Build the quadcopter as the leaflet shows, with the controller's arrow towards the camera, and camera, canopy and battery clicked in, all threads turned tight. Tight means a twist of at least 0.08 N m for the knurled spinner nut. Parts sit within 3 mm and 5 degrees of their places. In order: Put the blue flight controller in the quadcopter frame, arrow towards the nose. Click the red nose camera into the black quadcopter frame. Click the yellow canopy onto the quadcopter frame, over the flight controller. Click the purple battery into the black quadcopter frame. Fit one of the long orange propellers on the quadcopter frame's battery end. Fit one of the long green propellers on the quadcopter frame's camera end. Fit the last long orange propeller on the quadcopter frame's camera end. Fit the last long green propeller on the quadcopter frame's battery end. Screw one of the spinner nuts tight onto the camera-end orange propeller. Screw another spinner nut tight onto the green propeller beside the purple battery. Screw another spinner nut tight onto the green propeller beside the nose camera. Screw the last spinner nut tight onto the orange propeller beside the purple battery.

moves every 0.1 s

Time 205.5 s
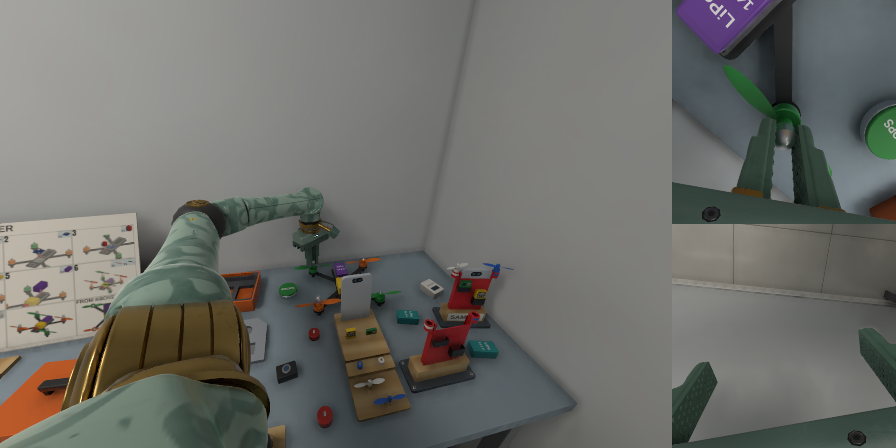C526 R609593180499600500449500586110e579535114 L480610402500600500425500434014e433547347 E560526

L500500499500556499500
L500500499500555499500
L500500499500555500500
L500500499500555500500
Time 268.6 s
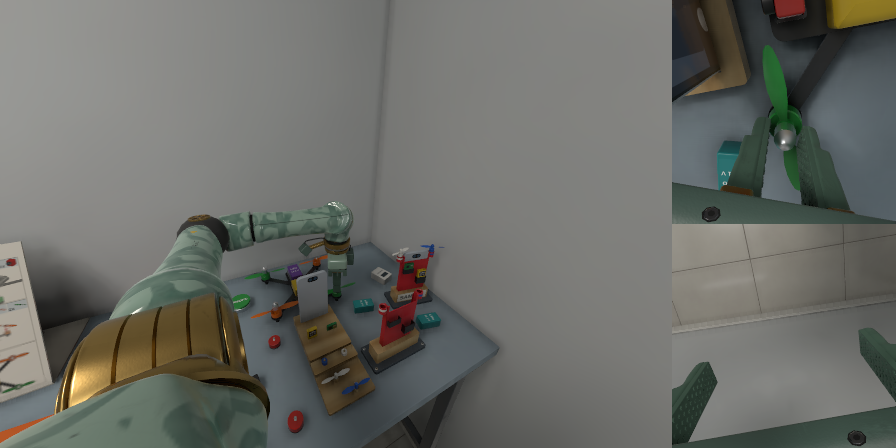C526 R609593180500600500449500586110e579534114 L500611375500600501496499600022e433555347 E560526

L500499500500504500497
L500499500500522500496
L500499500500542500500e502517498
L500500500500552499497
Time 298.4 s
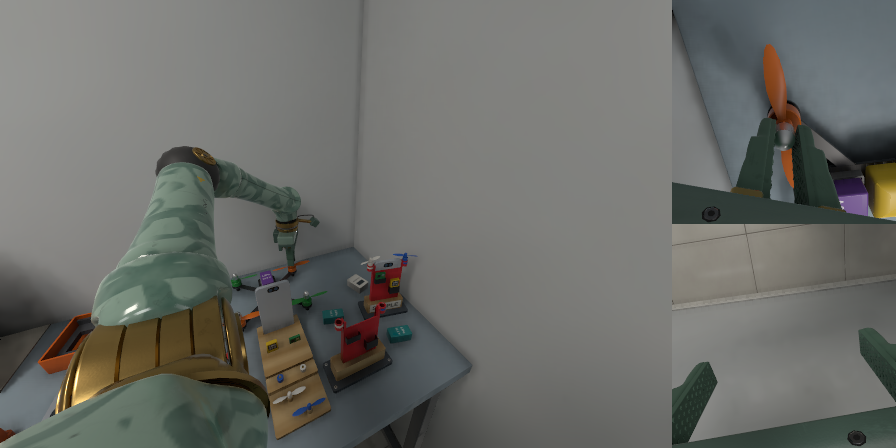C526 R609594180499600500449500586110e580534114 L462610404500600502495502400015e436523345 E560526

L501502499500555500500
L501502500500555500500
L501502500499556500500
L501502500499556500500
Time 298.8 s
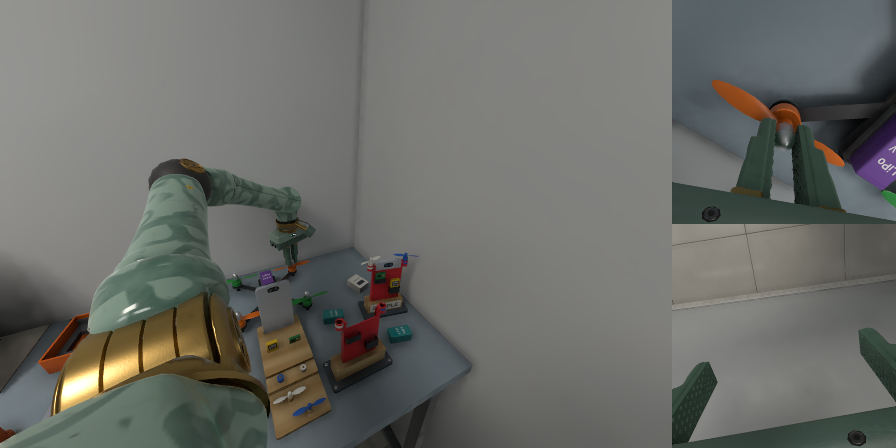C526 R609594180499600500449500586110e580534114 L462610404499600501426501433015e432528344 E560526

L501502500500556499500
L501502500500555499500
L502502500500556500500
L502501500500556500500
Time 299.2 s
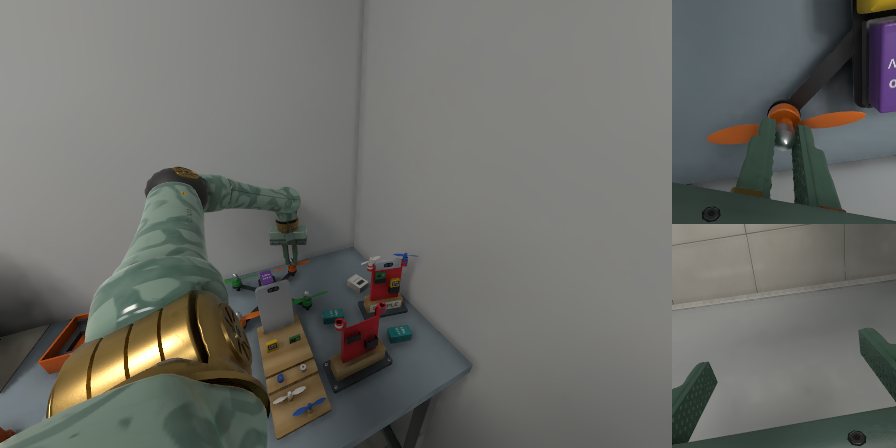C526 R609594180499600500449500586110e580534114 L462610404500600502400499506015e430531344 E560526

L502501500500555500500
L501501500500555500500
L501501500500555500500
L501501500500555500500
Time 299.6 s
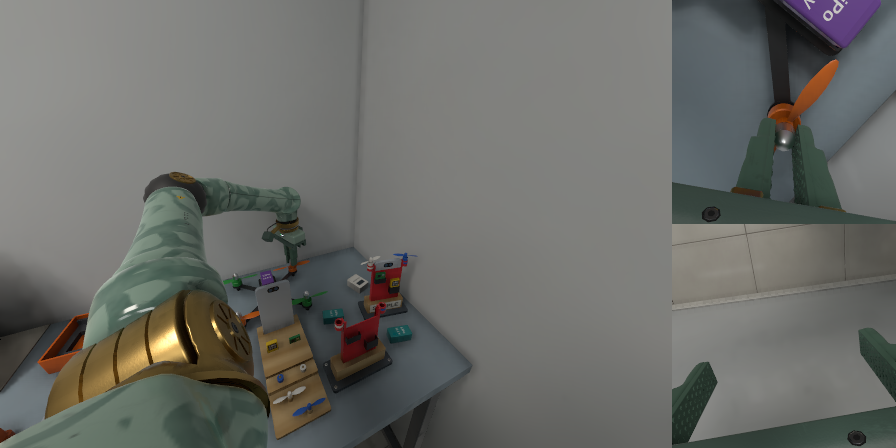C526 R609594180499600500449500586110e580534114 L462610404500600502433499575015e429533344 E560526

L501501500500556500500
L501501500500556500500
L501501500500552500500
L501501500500533500500
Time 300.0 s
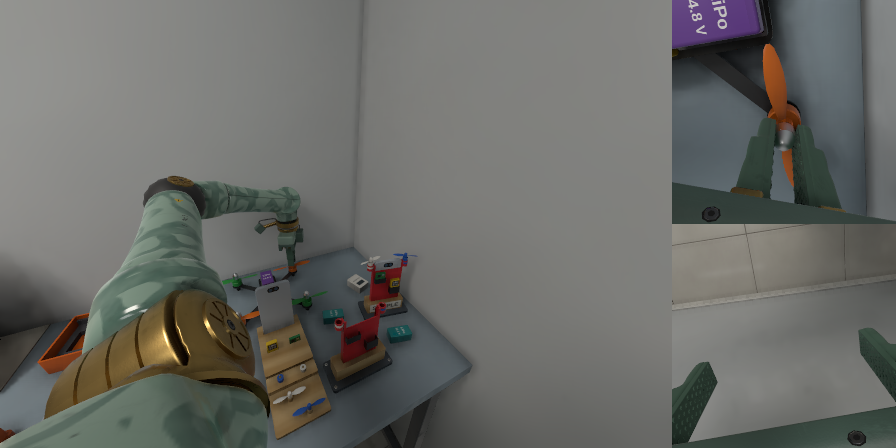C526 R609594180500600500449500586110e580534114 L462611404500600501505499600015e428535344 E560526

L501501500500513500500
hold
hold
L501501500500478500510
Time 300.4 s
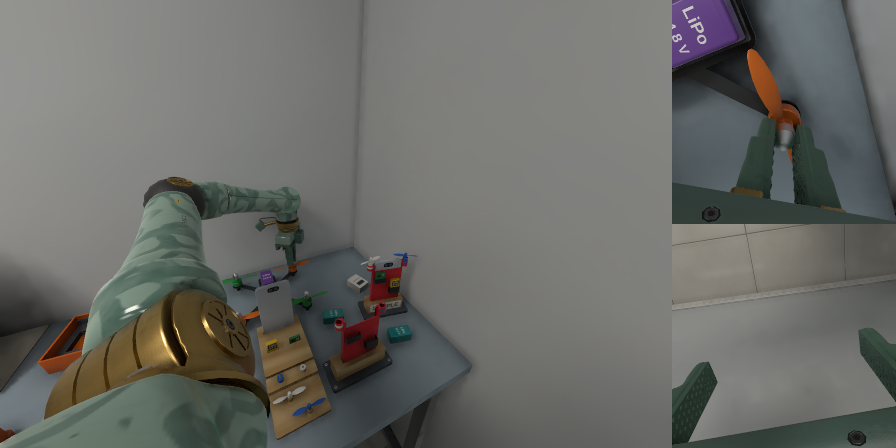C526 R609594180500600500449500586110e580534114 L462611404500600501516499599015e428535344 E560526

L501501500500456500507
L501501500500445500500
L500499499500445500500
L499499499500445500500
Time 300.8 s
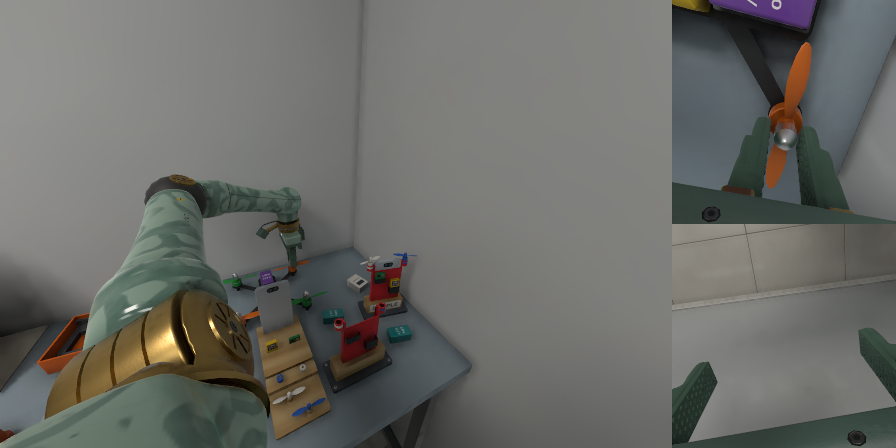C526 R609594180499600500449500586110e580534114 L462611404500600501449499586022e429534344 E560526

L499499500500445500500
L499499500500445500500
L500499500500445499500
L500500500500445499500
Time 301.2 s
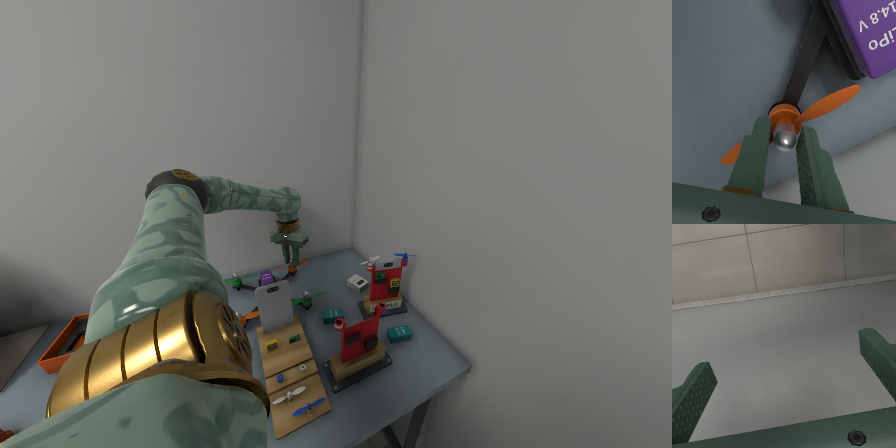C526 R609594180500600500449500586110e580534114 L462611404500600501403500524022e430531344 E560526

L499500500500445500500
L499499500500445500500
L500499499500445500500
L500500499500445500500e504494500
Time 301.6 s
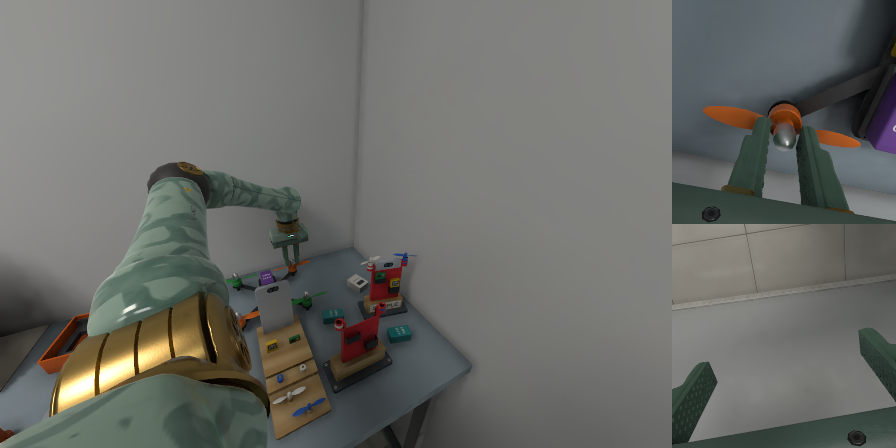C526 R609594180500600500449500586110e580534114 L462611404500600501415500447022e432528344 E560526

L499499500500446500500
L499499500500446500500
L499499500500445500500
L499500499500445500500
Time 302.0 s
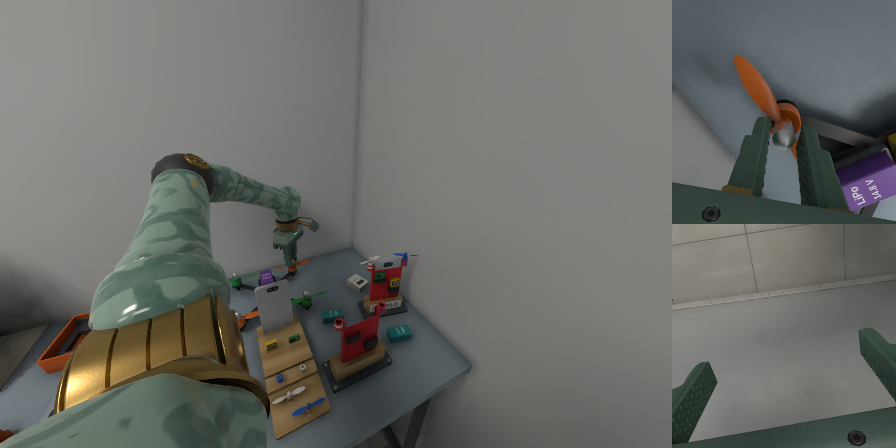C526 R609593180500600500449500586110e579534114 L462610404500600501478501403022e435524345 E560526

L499500500500452500478
L500499500500489500500
L500499500500530499500
L500499500500551499500
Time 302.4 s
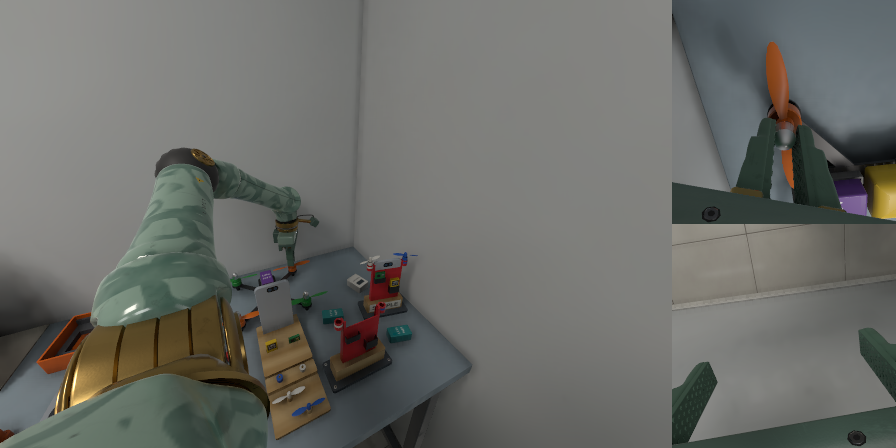C526 R609593180499600500449500586110e579534114 L462610404500600501497501400015e435523345 E560526

L500499500500555500500
L501499500501555500500
L501499500501555500500
L500499500500555500500
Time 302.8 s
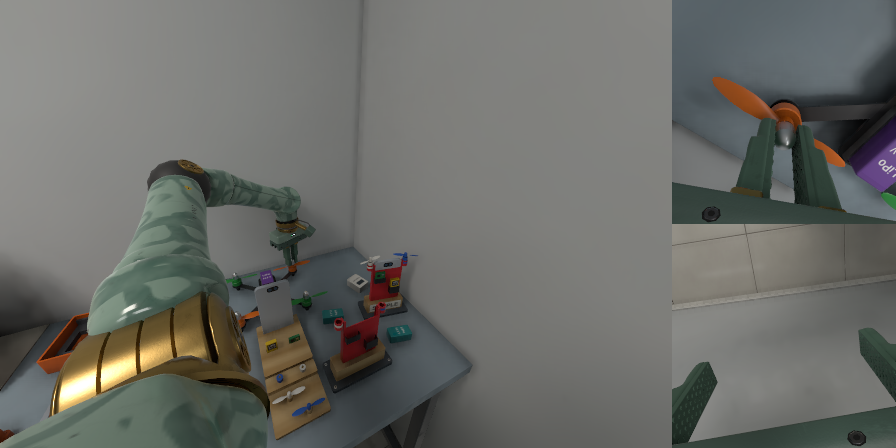C526 R609593180499600500449500586110e579534114 L462610404500600501426501432015e431528344 E560526

L500499500500555500500
L500499499500555500500
L500499499500555500500
L500499499500555500500
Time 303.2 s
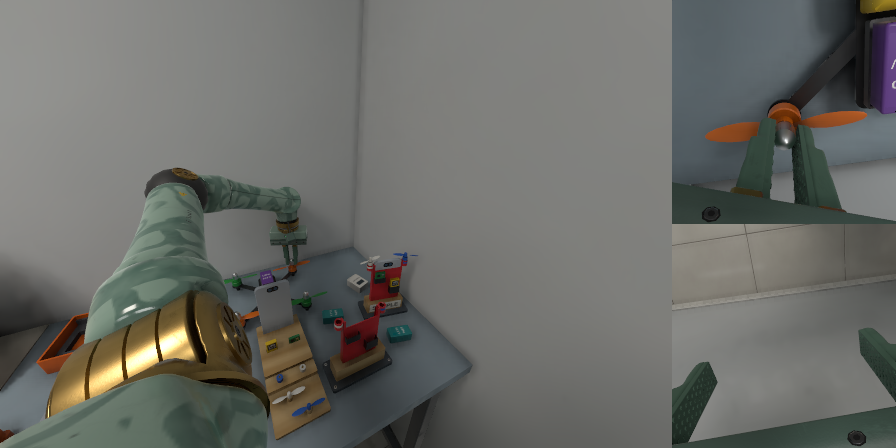C526 R609593180499600500449500586110e579534114 L462610404500600501400500505015e429531344 E560526

L500499500500555500500
L500499500500555500500
L500499500500555500500
L500498500500555500500
